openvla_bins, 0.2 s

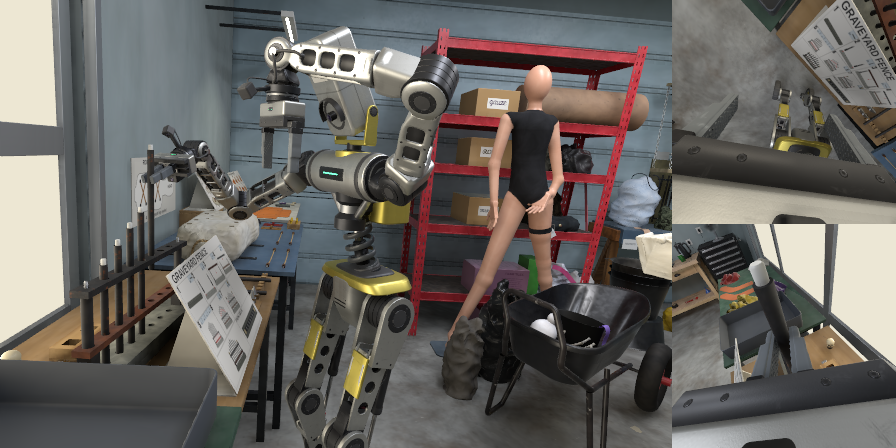R -469 -116 1060, -27 48 -84, -96 -11 25, 15. L -115 -120 849, -7 98 17, -55 -18 82, 110. Base. Camera 541, 7 -98 -17

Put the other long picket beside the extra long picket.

126 153 132 128 128 128 0 128 128 128 128 128 128 255 128 128 128
